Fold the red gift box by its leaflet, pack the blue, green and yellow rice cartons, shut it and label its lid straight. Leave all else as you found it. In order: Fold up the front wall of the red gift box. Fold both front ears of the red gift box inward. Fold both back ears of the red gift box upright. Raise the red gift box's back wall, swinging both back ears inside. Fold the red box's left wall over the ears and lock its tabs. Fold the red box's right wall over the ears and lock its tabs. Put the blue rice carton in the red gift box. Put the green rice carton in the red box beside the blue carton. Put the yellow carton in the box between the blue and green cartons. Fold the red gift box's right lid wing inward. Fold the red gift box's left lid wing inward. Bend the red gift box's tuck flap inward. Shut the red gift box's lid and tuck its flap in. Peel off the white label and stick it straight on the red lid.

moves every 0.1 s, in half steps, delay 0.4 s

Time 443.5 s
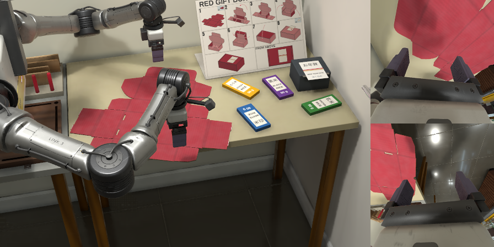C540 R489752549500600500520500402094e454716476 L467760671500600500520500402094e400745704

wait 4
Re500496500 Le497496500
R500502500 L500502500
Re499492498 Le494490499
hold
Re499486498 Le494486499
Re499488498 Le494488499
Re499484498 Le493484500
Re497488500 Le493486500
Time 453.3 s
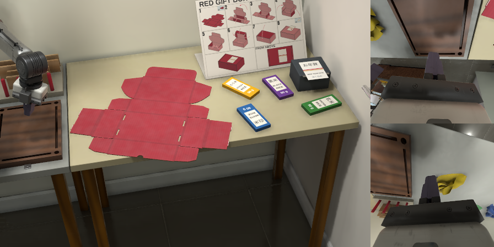C540 R316762571499600500417500445000e332692494 L368762592475597496595524480000e325700652

R500500500 B507500511
L501500502 B513500521
B518500529
B523499538
B529498545
B534497553
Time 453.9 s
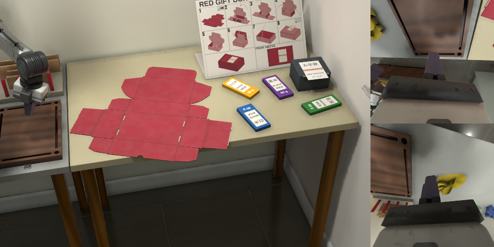C540 R318762570499600500418499443000e337692494 L369762593475597496595524481000e325700652

B539495559
B543493565
B547490570
B551487575
B554483580
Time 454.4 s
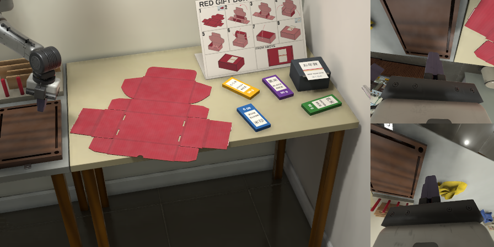C540 R331762568499600500426500432000e358692495 L378762597475597492597524495000e327700650

B556479583
B556474585
B556470586
B554467586
B552464586
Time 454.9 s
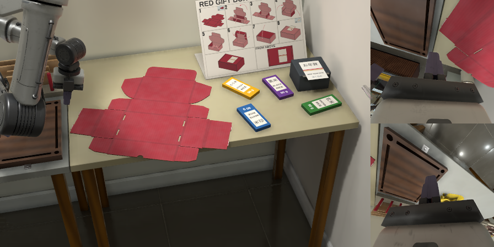C540 R363762565499600500449500414000e416692504 L401762607479597485594524523000e338700642

B549462585
B544460583
B539459580
B535460576
B531461571
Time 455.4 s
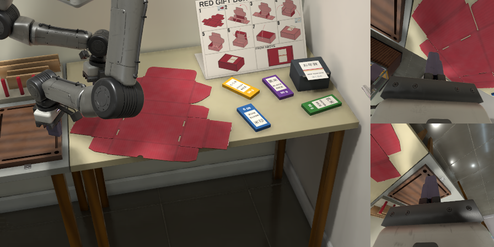C540 R403762564500600500478500402000e472692521 L425762615484597479583524550000e355700628

B525464565
B520466560
B516470553
B513474546
B510479538
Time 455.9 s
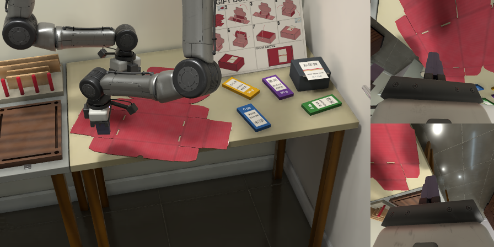C540 R436762565500600500503500400000e508692537 L445762620490597476568524570000e371700615

B507483530
B505488522
B503492513
hold
hold
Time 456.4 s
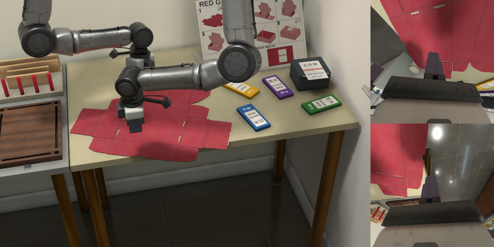C540 R458762566500600500521500402000e535692552 L457762621494597475554524581000e385700604

hold
hold
hold
hold
R500520500500508500500e489494488 L505518496498494501500
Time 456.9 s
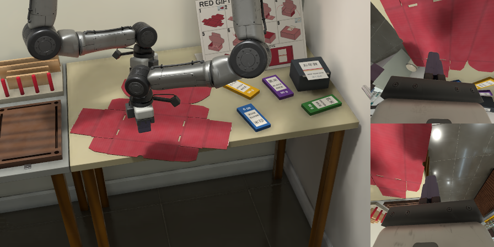C540 R463762566500600499525499403000e541692556 L460762621495597475550524583000e389700601

R498542501500518500500e476488475 L512538493496488505500
R498568501500528500500e455484463 L522562489493482508500
R500584503500534500500e439480461 L528580487493476510500
R501594502502538499500e423480467 L529588486493472510500
R500594500502538499500e416486480 L530588483493472510500
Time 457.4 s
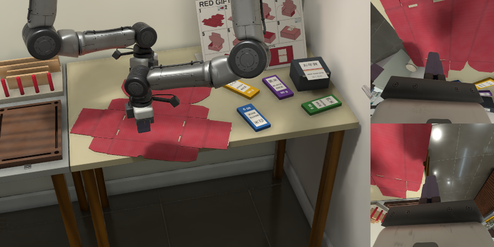C540 R463763566500600500523500403000e540691555 L460764622495597474549525584000e389700601

R499586498500534500500e418492496 L526582485493474510500
R498574501500526500500e427498509 L524574489493478508500
R501554502500516500500e444500515 L515552494
R500538503e458502514 L505534496498496501500
R500530503e466500515 L500522500
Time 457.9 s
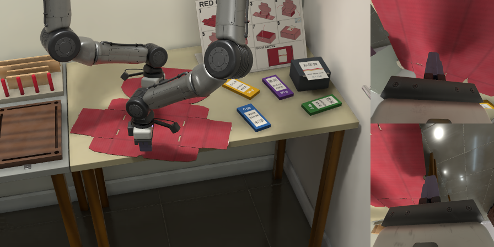C540 R463785567500600500494500400000e523687547 L466784618493594467528534590000e405702601

R500528503e470502517 L500520500
R502518503e481502512 L500518500
hold
hold
hold
